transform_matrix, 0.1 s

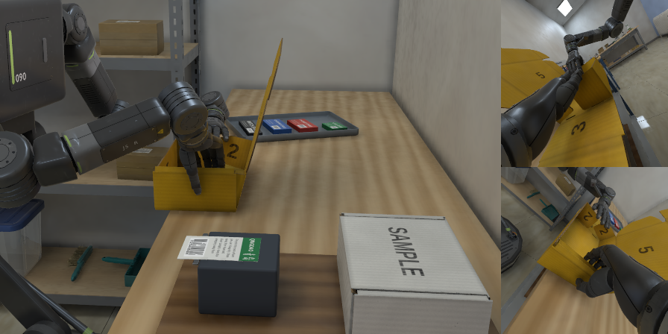R 484 -65 874, 10 10 -99, -20 98 8, 47, tips 18 34 123, 20 97 126, 3 94 124, -13 90 121, -27 93 108. L 401 185 835, 14 -59 -79, -24 76 -61, 28, tips 49 -106 74, 27 -144 97, 4 -153 102, -18 -145 97, -40 -123 85. Base. Camera 890 -1153 1302, -25 91 -32, 96 27 1
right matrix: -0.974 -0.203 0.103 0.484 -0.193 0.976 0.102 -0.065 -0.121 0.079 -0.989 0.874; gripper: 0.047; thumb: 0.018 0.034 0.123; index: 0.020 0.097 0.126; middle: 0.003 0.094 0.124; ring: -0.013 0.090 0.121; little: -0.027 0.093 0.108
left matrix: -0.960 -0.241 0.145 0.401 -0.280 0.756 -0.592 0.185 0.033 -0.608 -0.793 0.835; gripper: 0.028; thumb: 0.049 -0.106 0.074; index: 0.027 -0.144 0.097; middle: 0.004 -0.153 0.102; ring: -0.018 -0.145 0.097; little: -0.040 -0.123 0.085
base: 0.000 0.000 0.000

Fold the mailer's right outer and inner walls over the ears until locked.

right matrix: -0.975 -0.202 0.091 0.484 -0.195 0.978 0.075 -0.067 -0.104 0.056 -0.993 0.859; gripper: 0.033; thumb: 0.016 0.041 0.121; index: 0.020 0.092 0.127; middle: 0.004 0.089 0.125; ring: -0.012 0.089 0.122; little: -0.027 0.092 0.108
left matrix: -0.958 -0.257 0.126 0.402 -0.281 0.758 -0.589 0.184 0.055 -0.600 -0.798 0.830; gripper: 0.029; thumb: 0.049 -0.105 0.075; index: 0.027 -0.143 0.097; middle: 0.005 -0.153 0.102; little: -0.040 -0.120 0.088
